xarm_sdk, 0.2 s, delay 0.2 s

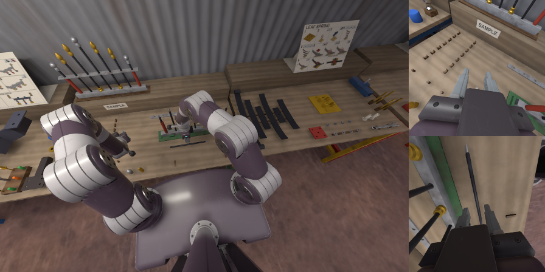R 451 17 106, -1 0 -100, -100 1 1, 35. L 488 396 207, 74 35 -57, 43 -90 0, 37. Base. Camera 7 -11 911, 47 -10 -88, -19 -98 0
right.set_servo_cartesian([451.4, 16.8, 105.8, 179.4, -0.1, -90.4])
right.set_gripper_position(318)
left.set_servo_cartesian([488.4, 395.5, 206.9, 179.8, -55.0, 25.6])
left.set_gripper_position(337)
base.move(0.0, 0.0, 0.0)

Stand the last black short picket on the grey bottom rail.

right.set_servo_cartesian([453.7, 17.4, 55.0, 179.4, -0.1, -90.4])
left.set_servo_cartesian([488.4, 395.4, 206.9, 179.9, -55.0, 25.5])
base.move(-0.1, -0.1, 0.0)
